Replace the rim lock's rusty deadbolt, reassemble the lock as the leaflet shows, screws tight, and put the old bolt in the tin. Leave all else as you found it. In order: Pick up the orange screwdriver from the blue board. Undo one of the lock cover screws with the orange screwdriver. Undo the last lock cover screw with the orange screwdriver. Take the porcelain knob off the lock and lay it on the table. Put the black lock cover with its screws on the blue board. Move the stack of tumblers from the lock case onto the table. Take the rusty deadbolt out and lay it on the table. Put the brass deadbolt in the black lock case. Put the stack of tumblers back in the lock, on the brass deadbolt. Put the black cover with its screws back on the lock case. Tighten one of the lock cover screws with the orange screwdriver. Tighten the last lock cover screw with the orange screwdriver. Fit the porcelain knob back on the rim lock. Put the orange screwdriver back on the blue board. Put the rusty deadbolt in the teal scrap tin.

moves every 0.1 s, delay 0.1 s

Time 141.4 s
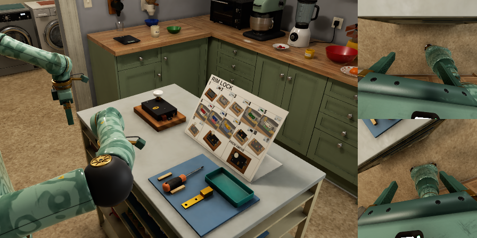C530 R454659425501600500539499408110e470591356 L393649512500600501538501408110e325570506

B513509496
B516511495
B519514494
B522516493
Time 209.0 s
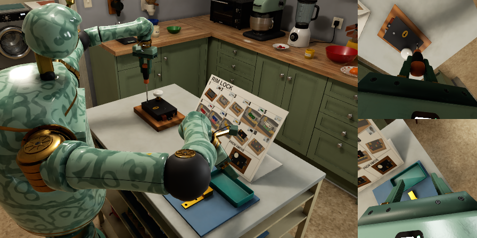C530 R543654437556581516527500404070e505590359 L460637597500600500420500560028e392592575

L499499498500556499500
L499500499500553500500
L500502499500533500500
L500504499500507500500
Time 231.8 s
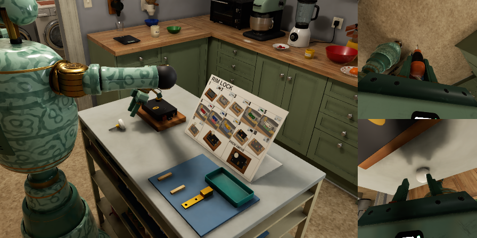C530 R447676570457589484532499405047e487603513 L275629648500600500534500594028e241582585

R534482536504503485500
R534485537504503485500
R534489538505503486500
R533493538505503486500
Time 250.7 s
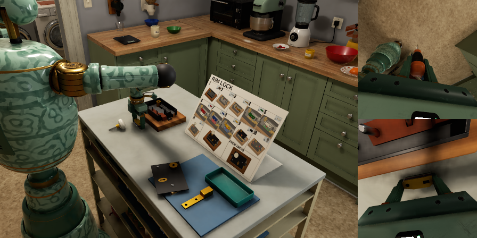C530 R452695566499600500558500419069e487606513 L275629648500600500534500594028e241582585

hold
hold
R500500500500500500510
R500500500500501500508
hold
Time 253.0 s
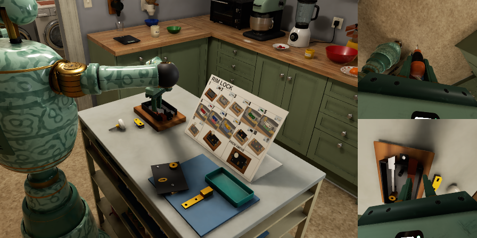C530 R477676570500600500436499423028e490601502 L275629648500600500534500594028e241582585

R506508501500519499500
R502504500500509499500
hold
hold
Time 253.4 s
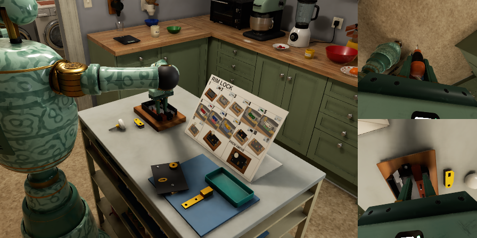C530 R480679570500600499419500442028e490603502 L275629648500600500534500594028e241582585

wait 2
R499501499
R498503499500501500500
R498504499
R499505499
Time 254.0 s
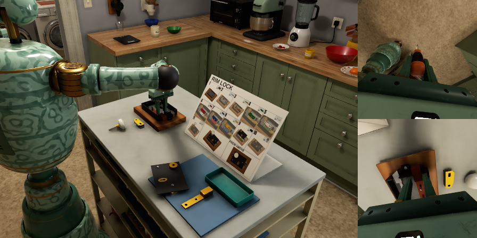C530 R480680570500600499418500442028e490603502 L275629648500600500534500594028e241582585

R500505500
R500505500
R500505500
R500505499
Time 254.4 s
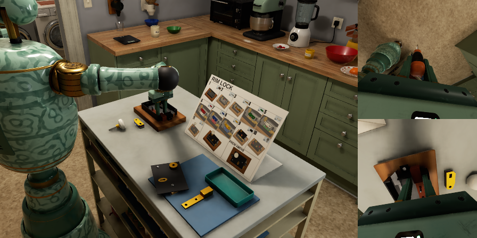C530 R480682570500600499419500442028e490604503 L275629648500600500534500594028e241582585

R500505499
R500505500
R500505500
hold
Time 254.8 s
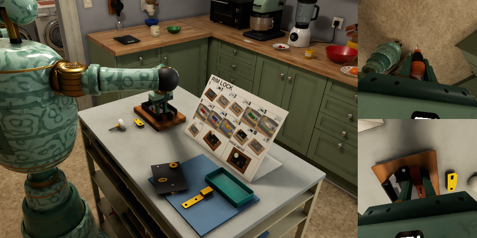C530 R480685570500600499419500442028e489605503 L275629648500600500534500594028e241582585

hold
R500499500501500500472
Re500497501
R500500499
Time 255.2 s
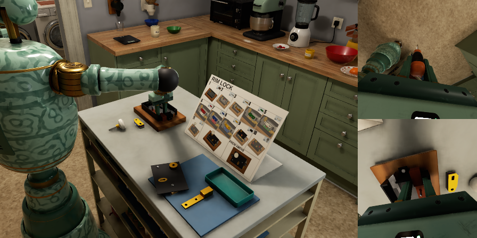C530 R480685570500600500419500442024e489605503 L275629648500600500534500594028e241582585

hold
hold
hold
R500496499
R500492499
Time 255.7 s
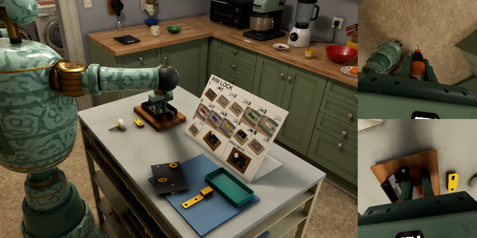C530 R480685570500600500419500442024e490604503 L275629648500600500534500594028e241582585

R500487500
R500484500
R500481500
R500479498
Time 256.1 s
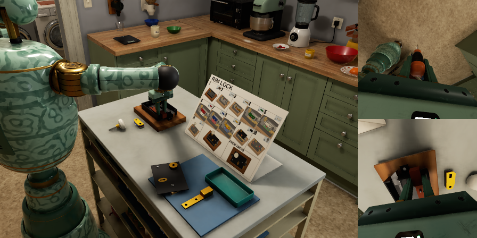C530 R480679570500600500419500442024e490602502 L275629648500600500534500594028e241582585

R504478491
R509480481
R516487467
R520496455
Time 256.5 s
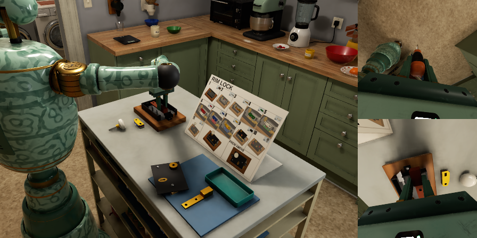C530 R483671564500600500419500442024e491599492 L275629648500600500534500594028e241582585

R523504451
R523509451
R522513453
R522516453
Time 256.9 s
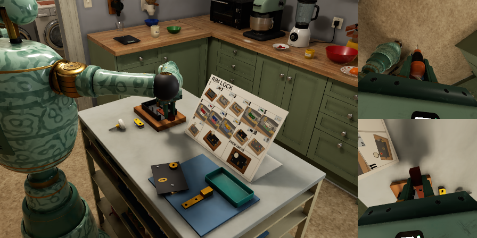C530 R492674543500600500419500442024e488601471 L275629648500600500534500594028e241582585

R522519454
R521522457
R518525464
R513525472500501499500
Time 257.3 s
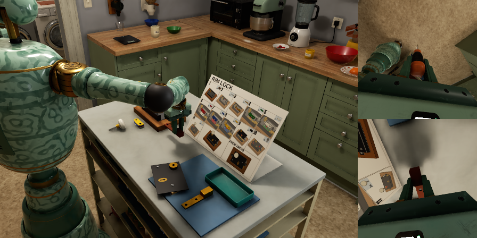C530 R502683524500600500419500442024e484602458 L275629648500600500534500594028e241582585

R508520483
R503513493
R501506498
hold
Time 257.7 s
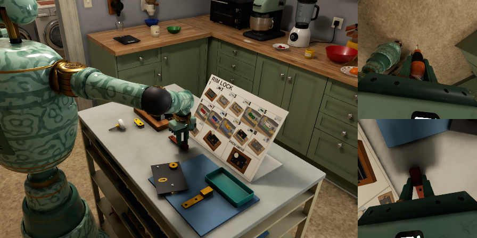C530 R505691518500600500418500443024e484603457 L275629648500600500534500594028e241582585

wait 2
R499500500
R499503500499500500500
R500504500
R500504500
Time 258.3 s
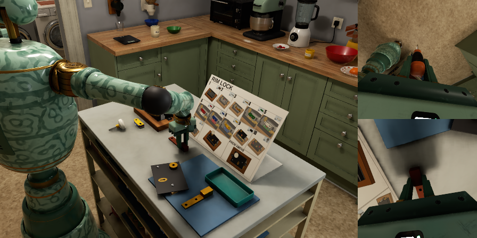C530 R505693518500600499418500442024e484603459 L275629648500600500534500594028e241582585

R500499500
R500498499
hold
hold
